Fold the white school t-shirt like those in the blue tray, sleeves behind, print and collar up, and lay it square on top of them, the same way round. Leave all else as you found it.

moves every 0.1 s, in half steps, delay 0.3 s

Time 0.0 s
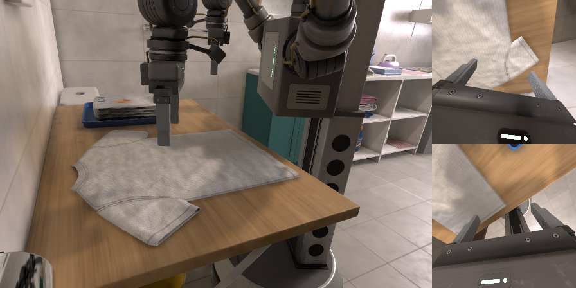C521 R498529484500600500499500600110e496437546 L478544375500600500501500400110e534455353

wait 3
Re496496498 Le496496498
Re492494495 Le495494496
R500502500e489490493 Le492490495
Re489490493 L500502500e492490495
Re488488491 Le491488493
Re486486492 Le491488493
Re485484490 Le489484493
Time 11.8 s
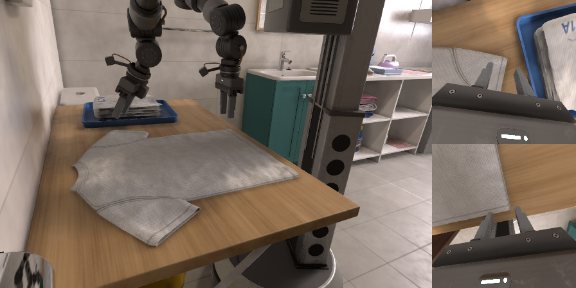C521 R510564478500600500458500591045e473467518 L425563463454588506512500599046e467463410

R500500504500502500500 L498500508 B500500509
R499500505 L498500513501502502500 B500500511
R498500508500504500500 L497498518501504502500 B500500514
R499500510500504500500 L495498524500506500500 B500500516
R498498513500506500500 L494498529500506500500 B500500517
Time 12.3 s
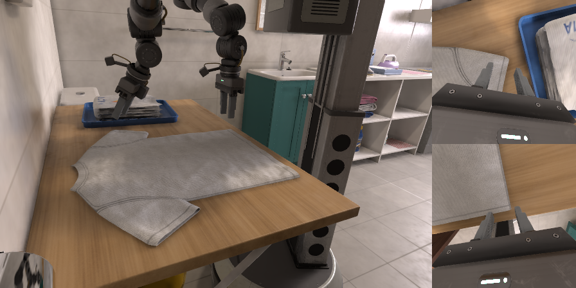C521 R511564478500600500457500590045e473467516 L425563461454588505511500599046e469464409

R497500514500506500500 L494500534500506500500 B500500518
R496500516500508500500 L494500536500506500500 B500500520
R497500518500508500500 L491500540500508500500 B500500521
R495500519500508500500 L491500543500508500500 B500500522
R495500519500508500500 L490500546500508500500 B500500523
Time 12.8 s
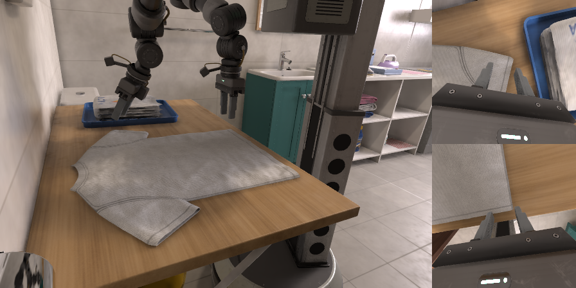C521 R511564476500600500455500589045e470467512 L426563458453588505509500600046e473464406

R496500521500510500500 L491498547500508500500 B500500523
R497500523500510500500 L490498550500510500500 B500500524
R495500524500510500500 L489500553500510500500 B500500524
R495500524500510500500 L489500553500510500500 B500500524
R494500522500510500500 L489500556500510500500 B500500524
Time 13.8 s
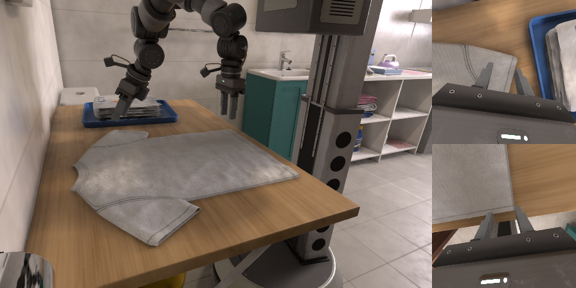C521 R511564475500600500454500589045e463468502 L427563455454588503507500600046e484467408

R496498521500508500500 L493500546500508500500 B500500517
R495500519500508500500 L491500543500508500500 B500500516
R496500516501508502500 L490500538500508500500 B500500514
R498500515500508500500 L491500536500508500500 B500500512
R498500515500506500500 L493500532500506500500 B500500509
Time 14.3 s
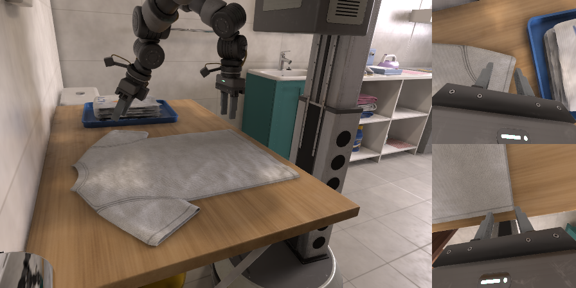C521 R511564476500600500454500589045e460469497 L427563457453588504508500600046e489467411

R497500514500506500500 L494498529500504500500 B500500507
R497500511 L495500524500504500500 B500500505
R500500507 L497500518
R499500505500502500500 L498500513500502500500
L500500512500502500500
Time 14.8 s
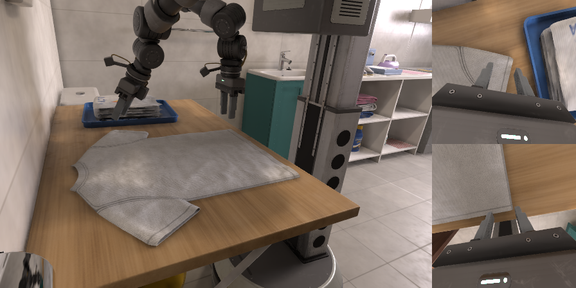C521 R511564477500600500456500590045e459469494 L426563459454588505510500600046e491468415

R499500503500502500500 L499500510
hold
hold
hold
R500514500 L500512500
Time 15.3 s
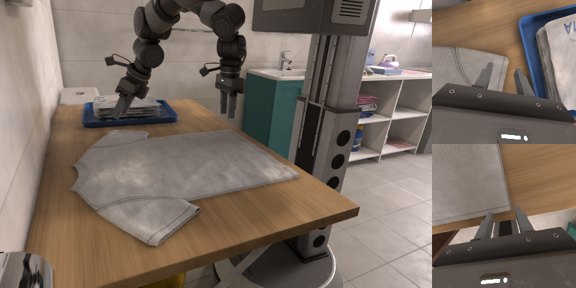C521 R510564478500600500457500590045e458469495 L425563462454588505511500599046e492469417

R501526502499500498500 L499526498500502500500
R502534503497502499500 L501532497497502499500e508534502
R499532503497502499500 L500530496e508534502
R499530503 L501528497497502499500
R501526502497500499500 L501526497
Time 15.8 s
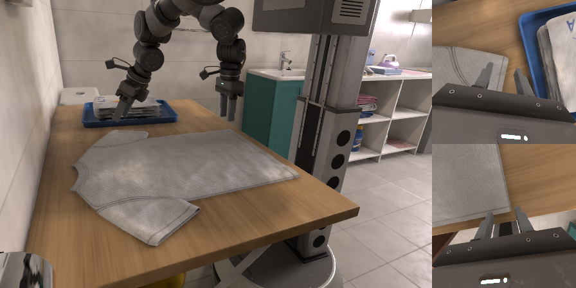C521 R511567478501600499457501590045e458471496 L425566462454588506512500599046e492470418

R503524501 L502522499
R500520500497502499500 L500520500
R500518500 L499518503499502498500
R500516500499500498500 L500516500e506520506
R500514500 L500514500500500500500e507522500
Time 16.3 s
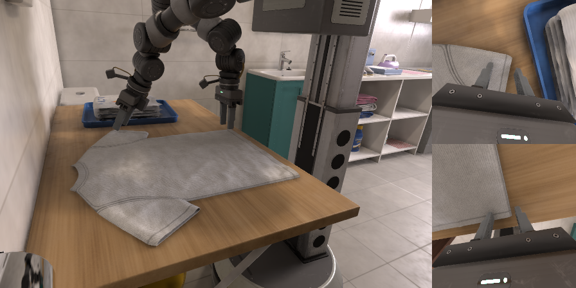C521 R511574478501600497458503591045e458478499 L425573461454589505513502599046e493477420

R500514500 L502514499e506520499
R502512499 L500512500e504514502
R502508499 L500510500
R500504500
hold
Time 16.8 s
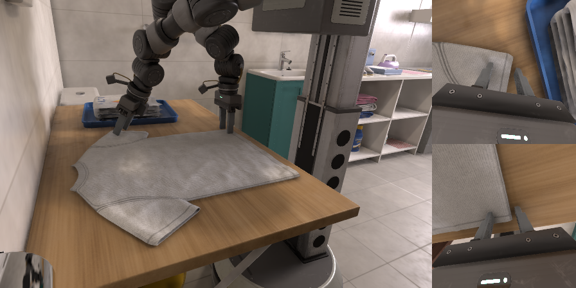C521 R511578478502600497458504591045e458482501 L425577461455589505513502599046e495481421

hold
R500504500500500500496 L500502500500500500495
R502504499 L501502497
R502504496500500500491 L500502496500500500491
R503504493 L499502494
R501504495500500500496 L500504496500500500495
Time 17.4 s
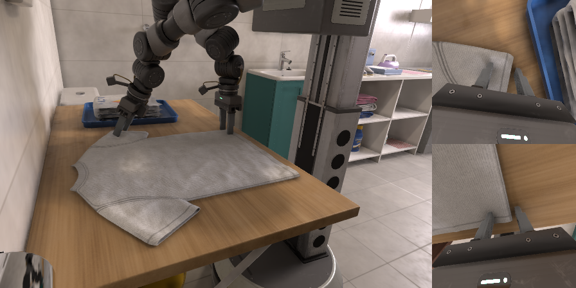C521 R511578478502600496458504591045e458482502 L425577461454589504513502599046e495482422

R501504495 L500502493
R501504495503500501495 L500502493502500499496
R503504493 L499504491
R501504495501500502496 L498504492500500500495
R501504495500500500500 L498504492
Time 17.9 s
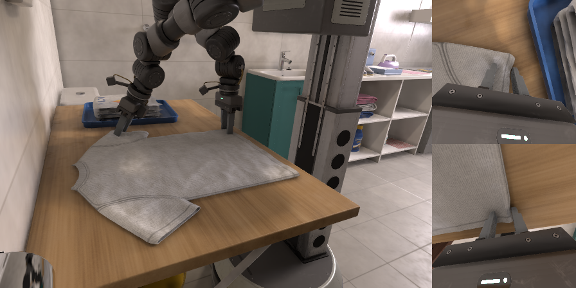C521 R511578477502600496458505591028e458482501 L425577460454589504513503599028e495482421

R501504495500500500496 L499504494499500498496
R501504495 L499504491
R501504495500500500495 L499504491502500499495
R503504493 L498504489
R503504493502500499493 L498504492500500500493
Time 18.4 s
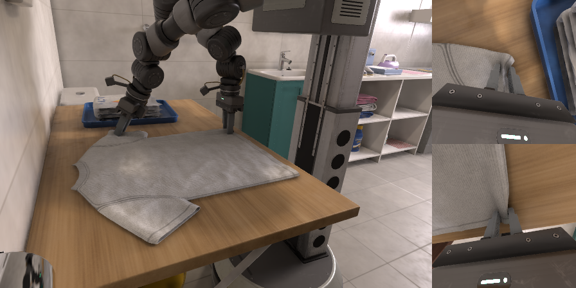C521 R512578476501600496458504591019e459482500 L425577459454589504514503599019e495482420

R504504491502500499493 L498504489500500500493
R502506492501500502495 L499504491
L499504491
L499504494
hold
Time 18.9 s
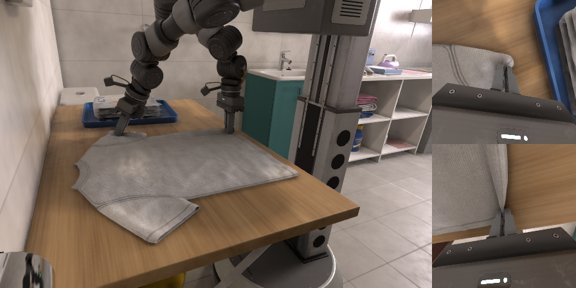C521 R513578474502600497458504591003e460482498 L425577457454589505514502599006e495482418

hold
hold
R499500498 L501492497500496500500
R499494498 L501480497502492499500
R501490497 L500470496502490499500
R501486497 L501466495502488499500
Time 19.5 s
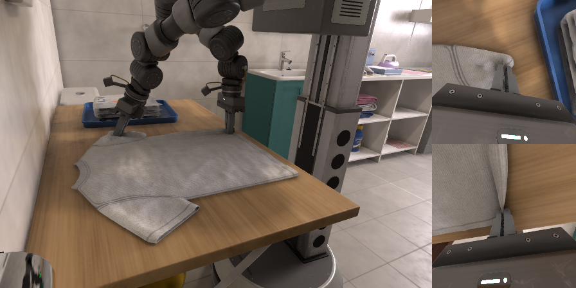C521 R513578474501600497458503591003e461482497 L425577457454589505514502599006e495482417

R502486499 L503466493503488501500
R502486496 L507466491503486501500
R502486496502500499500 L505466485503486501500
R503484493 L506464483504486500500
R503484493 L511466479504486500500
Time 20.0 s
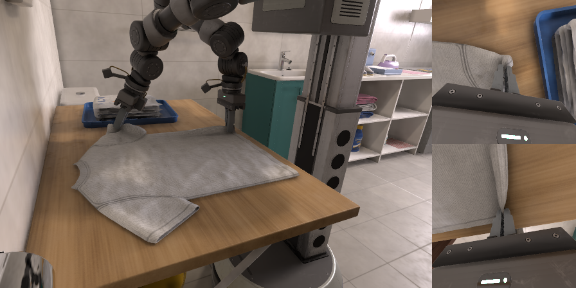C521 R513575474501600497458503591003e461480496 L425570455454589502504500600005e494478415

R504486491 L513464476504486500500
R506486490 L514464473504484500500
R506486490 L514466469503484498500
R506486487 L516468465503484498500
R506486487501500502500 L518470459504482500500
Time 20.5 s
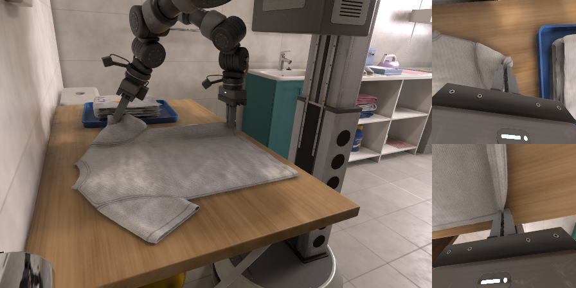C521 R514572472502600497458503591003e461478494 L427561450454589499492497600005e494473407

R507488484 L521474457504482500500
R509490483 L522476454504482500500
R509492483 L523478449506482499500
R509492483 L524484446506482499500
R508494482 L526488445506482499500
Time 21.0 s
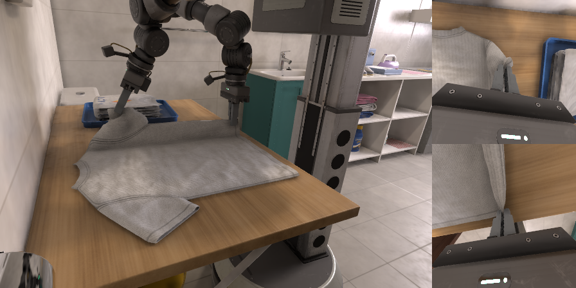C521 R515568468501600498458502591003e463475490 L432554441454589496478493597005e495469398

R509494480 L526492445505482497500
R509498480 L526498445505482497500
R509500480 L526502445505482497500
R509502480 L526508445506482499500
R509502480503500501500 L524510446506482499500e526502457
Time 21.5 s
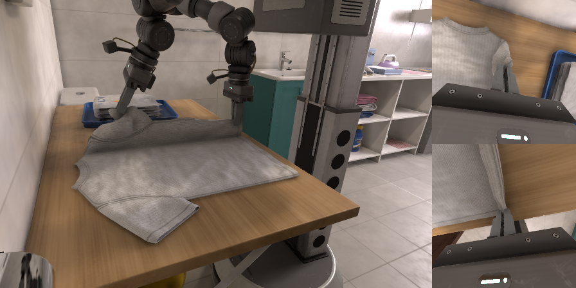C521 R517567464501600498458502591003e465473487 L438550428456590494463489592005e500467385

R509504483 L525516448506482499500e524502462
R509506483 L524518451505482497500e525508464
R508508486 L523522456507482496500e526516469
R505508485 L519524458507482496500e525516471
R506510487 L517528462506484499500e522516475
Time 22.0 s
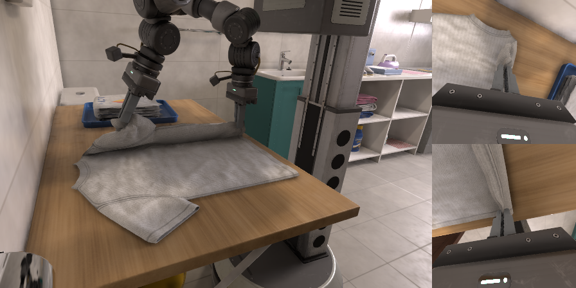C521 R519567459500600499458501591003e469473483 L444553415459591492449485585005e506468375

R506510487 L516530465506484499500
R506510490 L515532470506484499500
R504510491 L514532473505484497500
R503512493 L510532478505486497500
R502512496 L509532483506486499500
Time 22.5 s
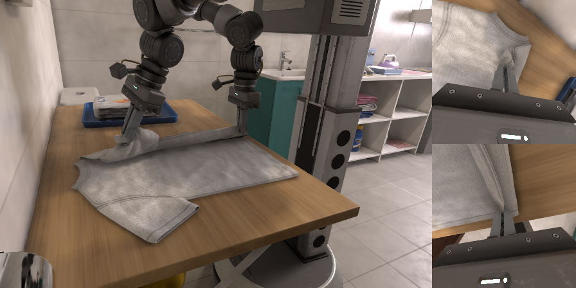C521 R521570456501600499458501591003e471475481 L448559405462592491437481575005e512472368

R502512496 L508532486506488499500
R502510496 L506532487506488499500
R502510496501500502500 L504530491505488497500
R501510497 L503528493503488498500
R502510499 L501526497503490498500
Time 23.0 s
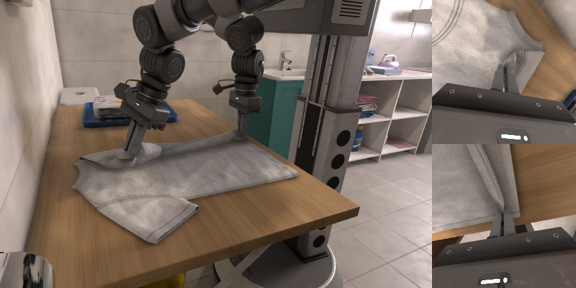C521 R522573454500600499458501591003e473477480 L451567400465593492428479567005e515477366

R500508500 L502526499503492498500
R500506500 L500514500503494501500
hold
L502500499500500500500
hold
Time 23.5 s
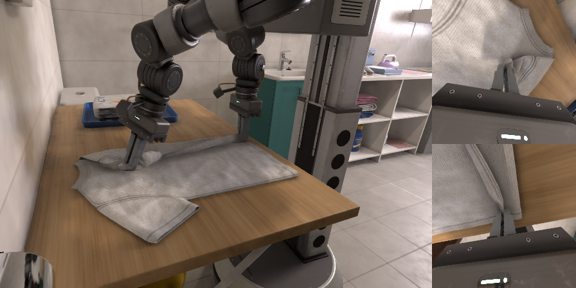C521 R522575454500600500458500591003e474479480 L451574399467594492422478559005e516482367

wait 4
L502500496
L507500491
L510500485
L513498483
L513498483
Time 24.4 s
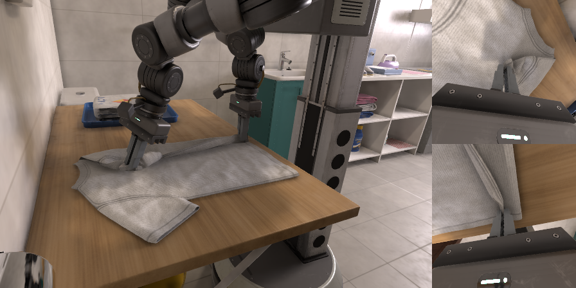C521 R522575454500600500458500591003e474479480 L452574399467594492422478559005e517482367

L513498483
L510498482
R500500500500500500512 L509500488500500500509
R502500496 L508500490
R505500492500500500522 L511500491500500500520
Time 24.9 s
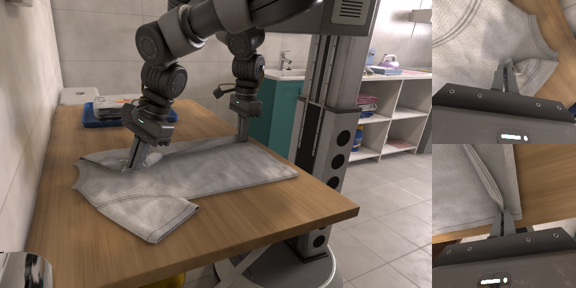C521 R522575454500600500458500591003e474479480 L454574395467594492422478559005e520482363

R506500490 L511498491
R506500490500500500517 L510500494500500500513
R504500491 L510500494
R504500491500500500505 L509500492500500500505
R506500490 L511500491
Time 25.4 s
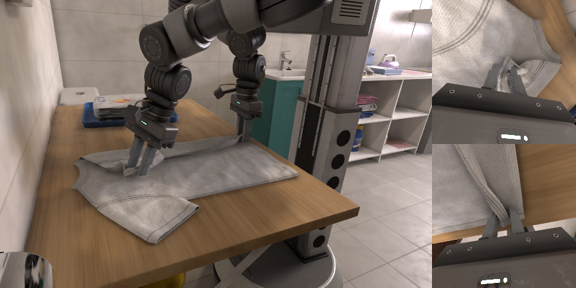C521 R522575452500600500458500591025e475479479 L457574392467594492422478559025e522482360

R506498490 L509500492
L507500496
hold
R500500500
hold
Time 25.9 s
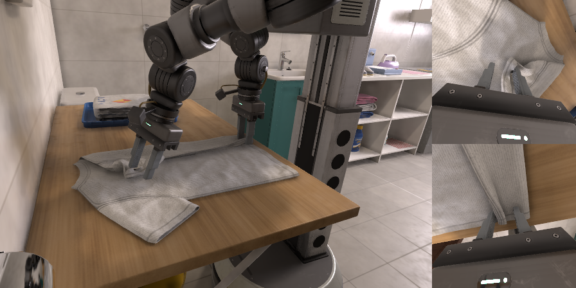C521 R524575450500600500458500591039e477479477 L459574390467594492422478559040e524482358

hold
hold
hold
hold
R501498497496500498500 L507500496
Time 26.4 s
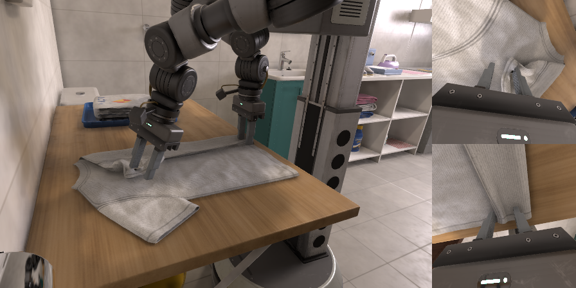C521 R524575450500600500458500591039e477479477 L460574390467594492422478559040e525482358

R503498493493500497500 L513500490
R504496491491500496500 L517500485
R506496490491500496500e487512517 L515500486
R504496491490500494500e485520523 L516502488
R505496492490500494500e485522525 L516502488
R505496492491500496500e488516519 L516502488
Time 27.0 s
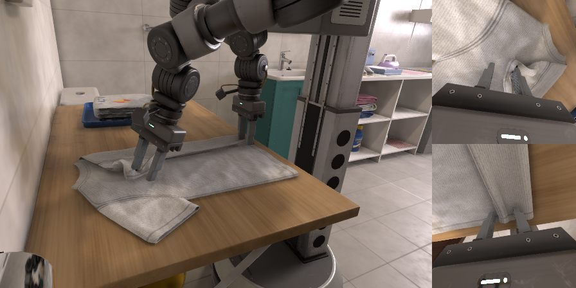C521 R524575449501600496458504591039e476479478 L461574388467594492422478559040e527481356

R505496492491500496500 L513500487
R504496491491500496500 L515502486
R502492492492502495500 L515498486
R499482498498512497500 L514490489
R493470504501522497503 L510480489499502498503
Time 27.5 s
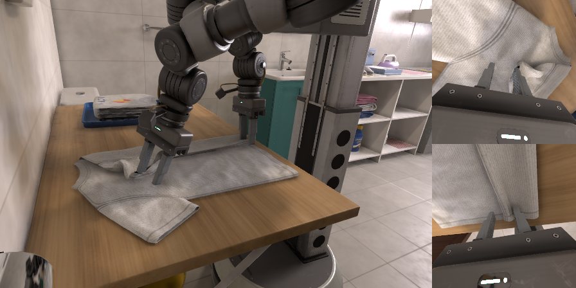C521 R525574446505599488459513590039e473483483 L465574385467594492422478559040e530481354

R487464510503528498500 L508472490499504498503
R484464512506530499500 L508472493499504498500e501474490
R482468513508530498500 L510474494499504498500
R482470513508530498503 L510476494499504498500
R479474512506532499500 L510478494499504498500
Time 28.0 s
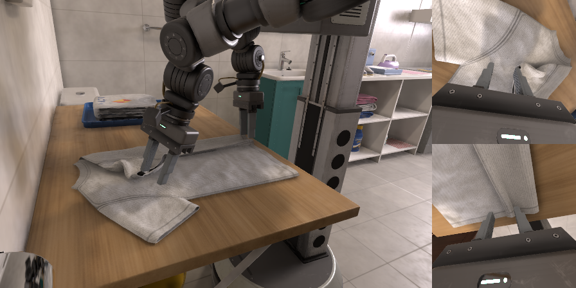C521 R524569446506599485470516594042e470481485 L468571382467594492423478560043e533479350

R479478512506530499500e489472502 L510478497499504498503
R476482514506532499500e486468504 L512480497499504498500
R472486516504532500500e486464504 L513482499499504498500
R471488517504532500500e484464507 L516486500498508497500
R466486518504532500500e480470514 L515486502500512496500
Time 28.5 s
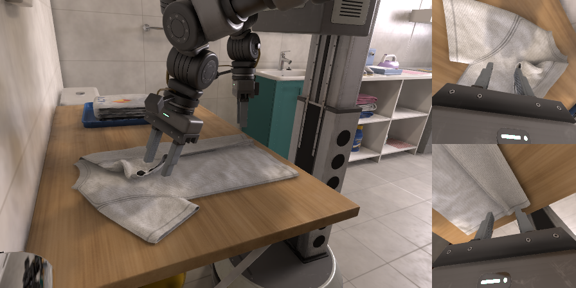C521 R520561449505599489496511599045e467475486 L471565380468595492425480563046e535474348

R461488521504534500500e477480523 L518488503500514496500
R459488522503534501500 L522488506500514496500
R456488524503534501500 L525488506500514496500
R455490522504532500500e473476530 L525488506500514496500
R452490521504532500500e474464527 L526488508500514496500
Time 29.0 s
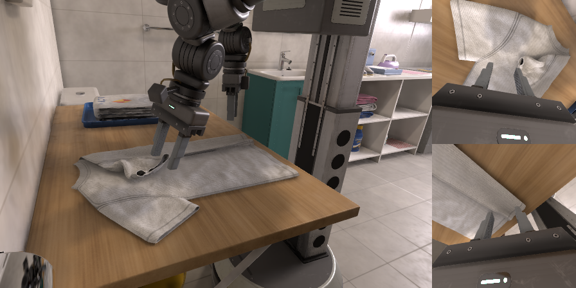C521 R512558453502600492524507597045e462468489 L475562381470595494429482569046e536471346

R449490521504532500500e475464529 L526490508500514496500
R449490521503534501500e476476533 L528490509500514496500
R449492521502534499500e478484537 L528490509500514496500
R448494519503534498500e477488539 L528492511500516496500
R447494517504534500500e479494538 L528492511500516496500
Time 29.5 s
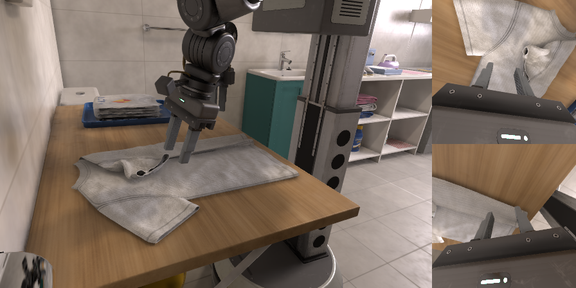C521 R501556459501600495550504586045e456462496 L481559382473596497438485577046e539468344

R448496515504534500500e483496534 L525494511500514496500
R452498512504532500500 L522494510498514497500
R451496508503532501500 L522494513498514497500
R452498505503532501500 L520496514500514496500
R452498501499532503500 L517498513500514496500
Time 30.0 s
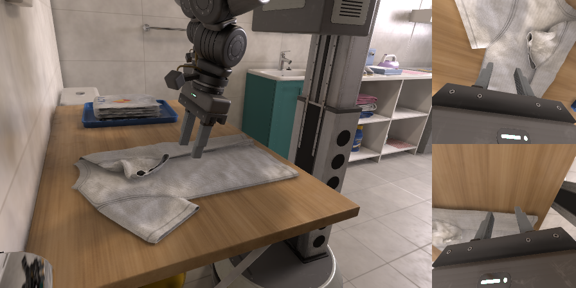C521 R488554463500600498573501568045e451459505 L487557385476597500447487584046e542467342

R452500498496534505500 L514498512500514496500
R451500496492534507500 L511498514500514496500
R450502495492534507500 L509500515500514496500
R451502492491532505500 L507500516500512496500
R450502490491532505500 L508500518500512496500
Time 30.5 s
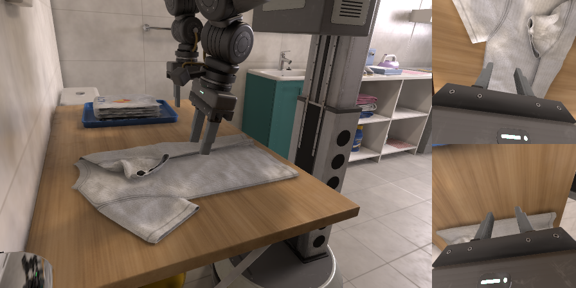C521 R476554464499600499589502545045e448458511 L492556388479598501457490590046e542466342

R450502490492532507500 L510500520498512497500
R452502489492532507500 L509500523498512497500
R451502487492534507500 L507500524500512496500
R450502486492534507500 L508500525500514496500
R451504487492532507500 L509502527500514496500
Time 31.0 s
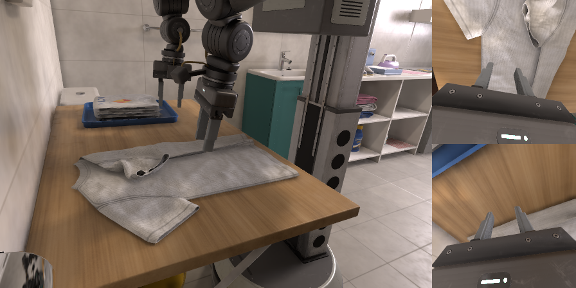C521 R464554462492599493598509518045e446459517 L494556392483599503467492594046e539466343

R452504486491532505500 L507502528498514497500
R451502485490532506500 L507502531500512496500
R453502484491534508500 L506500534500512496500
R453504484492534507500 L506502534500512496500
R455504483492532507500 L507502535498514497500
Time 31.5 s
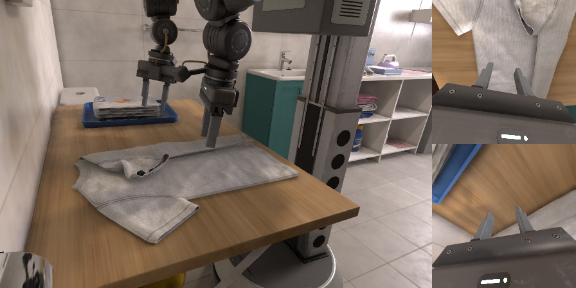C521 R452555459485598490598514490045e446461518 L496556398487599504478493597046e534466346

R457502482491532505500 L507504535498514497500
R457502482490532506500 L506502538500512496500
R458504481490532506500 L505504539500512496500e469502526
R459504478487532505500 L504504542501512497500e466498529
R461504474486532504500 L505504544499512498500e459488533
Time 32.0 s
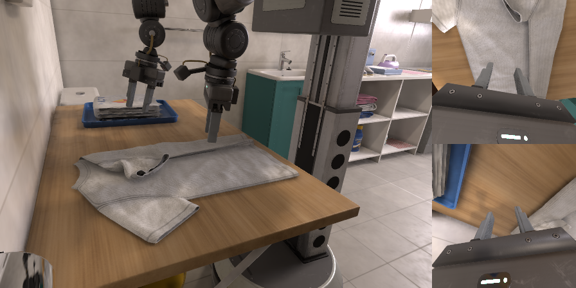C521 R440556455477597488591517461045e446463517 L498557406491599504489495599046e527468352

R462506471486532504500 L505504544498512497500e455484538
R463506469487532505500 L503504545500514496500e459490541
R462506467487532505500 L503506545500514496500
R462506464487532505500 L503508545500514496500
R465506460486530504500 L504508546500512496500
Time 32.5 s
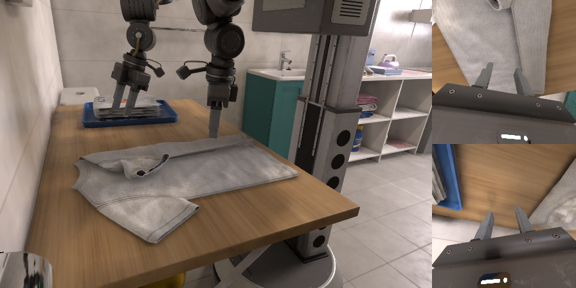C521 R430557449470594486576515437045e448467515 L499558416494600504499496600046e518466359

R464506459484532505500 L504508549500512496500
R465508460484532505500 L504508549498512497500
R467508459487532505500 L502508550498512497500e462494553
R469506460487530505500 L501508548498512497500e461486556
R482504474 L501506532e473484537
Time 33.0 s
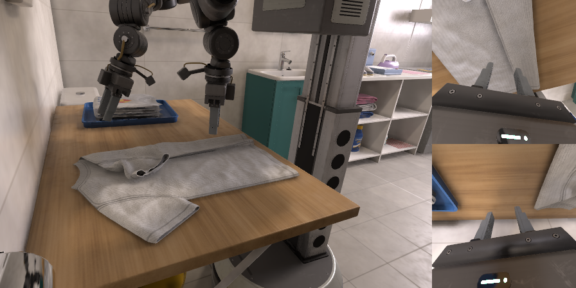C521 R421559440463591484555508417045e452471507 L500560428498600504510496599046e509468370

R491502489497508502500
hold
hold
hold
B500500503
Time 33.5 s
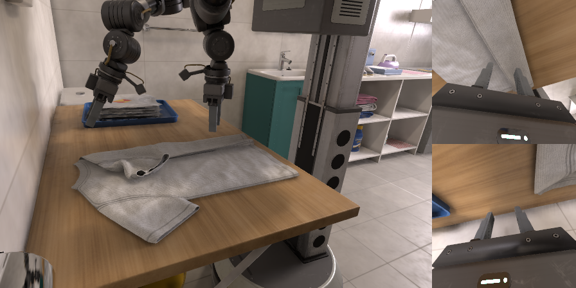C521 R415560432457589485538502407045e457474499 L500561437501600503517497598046e502466380

B500500513
B500500527
R502498496 B500500541
L502500496 B500500552
R504498495 L502500496 B500500561
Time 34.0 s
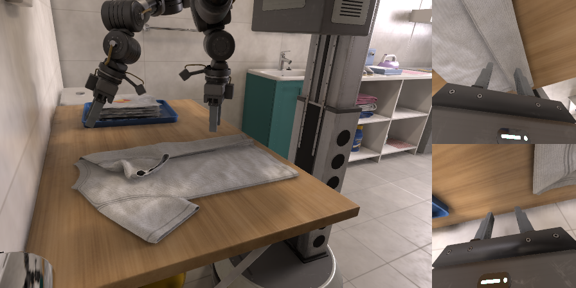C521 R415560431457589484539502408045e457474497 L501561436501600503516497599046e504466379

R503500498 B500500569
R502500499 B500500574
R502500499 L502498499 B500500576
B500500573
B500500570
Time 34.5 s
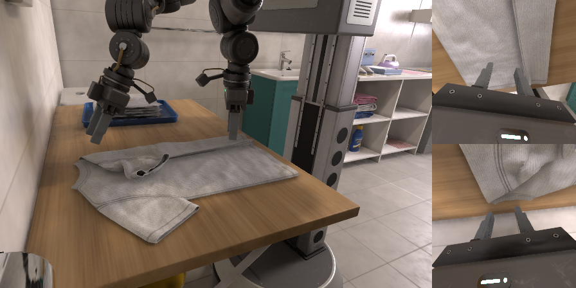C521 R431560399461589476556502417045e459474473 L513561422500600503496497600046e528466367

B500500563
L499500503 B500500555
B500500544
R497500502 B500500531
L497500502 B500500517
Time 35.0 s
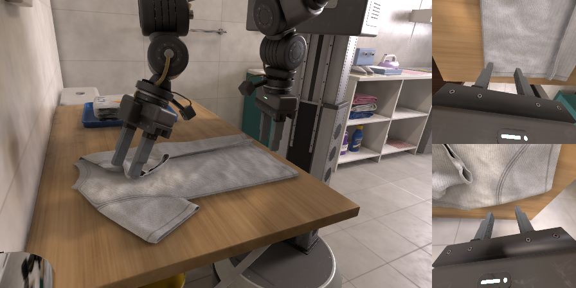C521 R462560364469589467576503435045e469475442 L535561407499600503469497595046e563466358

R494500506 L495500503500502500500
hold
R497498502
hold
hold
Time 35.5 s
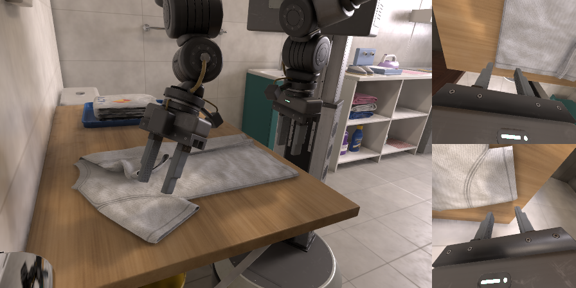C521 R475560353472589464583503444045e474475432 L544561404499600503460497592046e577466358

hold
hold
hold
R508516493 L505516501
R514534485500498500500 L513534499500498500500
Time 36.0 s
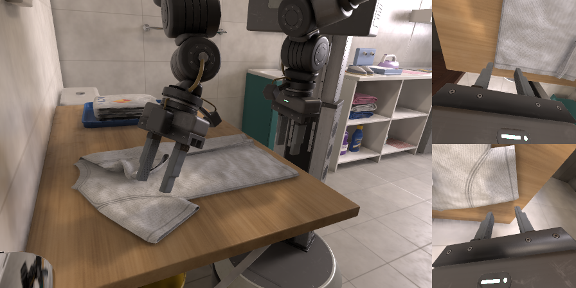C521 R475560353472589464582503443045e473474432 L543561404499600503461497592046e576466358

R519544482500496500500 L518544499
R517540481 L518540499500496500500
R516536484 L513536502
R512532488500498500500 L508532502500496500500
R509528492500496500500 L507528500
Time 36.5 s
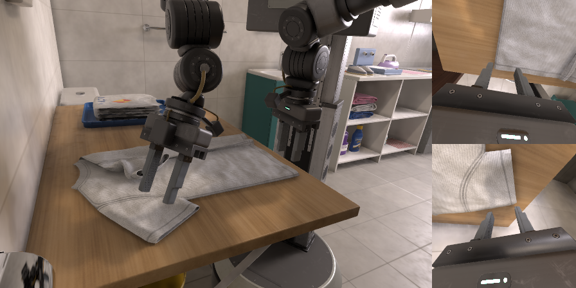C521 R476565351473589463583503444045e479478431 L545566404499600503460497592046e578471358

R506524494 L504524500500498500500
R502522496 L502520499
R500518500 L501518502
R500516500 L501516502
R500512500 L500514500
